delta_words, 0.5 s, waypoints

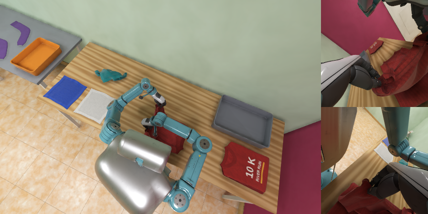R 1 1094 367, 16 98 -8, -89 18 43, 2, tips 15 35 125, 21 52 126, 3 52 125. L 88 1094 546, 16 98 -8, -88 18 43, 0, tips 15 -37 125, 22 -51 126, 4 -52 125. Base. Camera 1296, 7 90 44, 100 -8 0

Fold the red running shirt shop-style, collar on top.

R close 2t504532486i499479490m502490495 L right 0 tipaway 0t504467485i497519491m500510495 B496517500
